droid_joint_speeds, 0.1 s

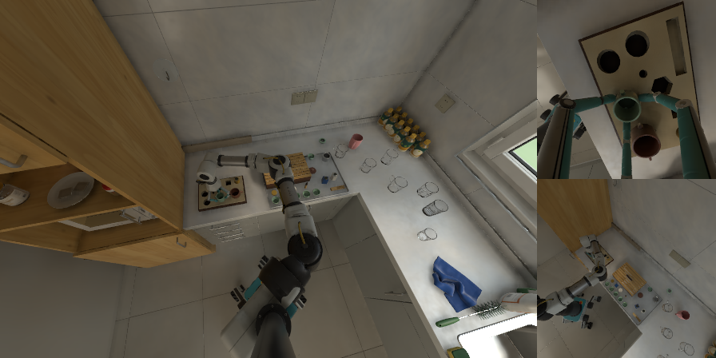R joints 81 40 -87 77 -97 83 -61, 603 -189 56, 0 0 -100, 13 -99 0, 51, tips 0 -30 200, 28 16 199, -28 17 199. Torso joints 364. Base. Head -46 59. Camera 52 -57 1074, 36 -37 -86, -72 -70 0

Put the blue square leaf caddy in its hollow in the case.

[0.00, 0.00, 0.00, 0.01, 0.00, 0.00, 0.01, 0.64, 0.000, 0.000, 0.000, 0.000, 0.000, 0.000, 0.000, 0.000, 0.000, 0.000, 0.000, 0.000, 0.00, 0.00, 0.00]
